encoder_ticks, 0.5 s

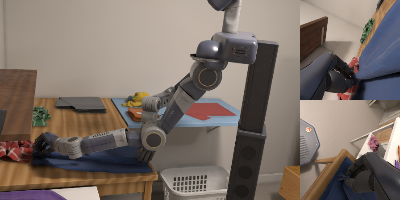R joints -6 43 -78 86 47 -75 -42, 303 134 860, 31 -18 -93, -49 81 -32, 0, tips 15 43 124, 20 58 124, 3 53 126, -13 50 122, -28 52 110. L joints 16 37 2 35 88 -40 -128, 721 261 860, 71 -1 -71, -55 63 -55, 0, tips 14 -39 125, 20 -56 127, 4 -53 127, -12 -47 122, -28 -49 110. Torso joints 654. Base. Camera -41 1412 1493, 25 -93 -27, -96 -28 9
1985,2539,1162,3021,2581,1191,1565,0,15,43,124,20,58,124,3,53,126,-13,50,122,-28,52,110,2233,2472,2074,2449,3054,1597,587,0,14,-39,125,20,-56,127,4,-53,127,-12,-47,122,-28,-49,110,654,0,0,2048

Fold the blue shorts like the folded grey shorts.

1992,2533,1157,3020,2578,1196,1559,30,15,19,124,21,75,125,4,76,125,-13,76,122,-28,77,110,2230,2475,2076,2442,3058,1600,580,30,15,-18,125,21,-75,125,4,-75,125,-13,-76,122,-28,-77,110,654,0,0,2048
